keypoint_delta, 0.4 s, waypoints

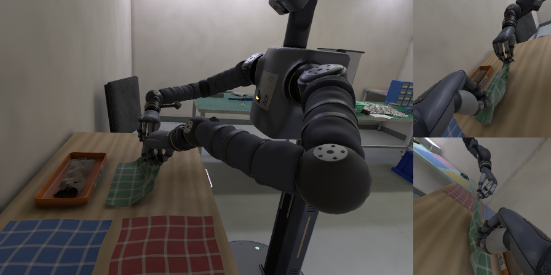R -170 373 865, 4 90 -43, 9 -43 -90, 0, tips 14 37 125, 21 50 126, 5 53 128, -13 48 122, -28 49 110. L -112 340 669, -20 93 30, 79 34 -51, 0, tips 14 -38 125, 21 -50 125, 4 -46 125, -13 -47 121, -28 -49 109. Base. Camera 1279, 3 36 93, 100 -9 0

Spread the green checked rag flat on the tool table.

R528523505500502506501498497t502517494i498491496m500491496r500500499l500500500 L533530504506502497499499502t502483494i499511496m501503499r500500500l500499500 B500500500
